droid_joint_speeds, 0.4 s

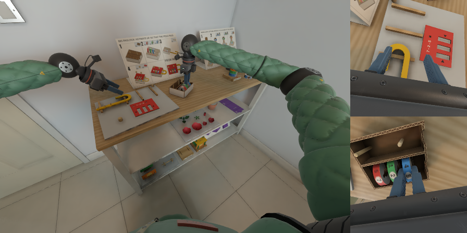R joints 88 37 -79 96 -91 100 3, 817 -134 58, 0 0 -100, 83 -56 0, 13. L joints 98 71 -92 123 -77 48 -13, 699 243 96, 34 -62 -71, -88 -48 0, 66. Torso joints 446. Base. Camera 144 -5 410, 72 -6 -69, -8 -100 0

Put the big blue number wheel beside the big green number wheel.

[-0.02, 0.01, 0.00, 0.02, -0.02, -0.03, 0.00, 1.00, 0.00, 0.00, 0.00, 0.00, 0.00, 0.00, 0.00, 0.40, 0.000, 0.000, 0.000, 0.000]
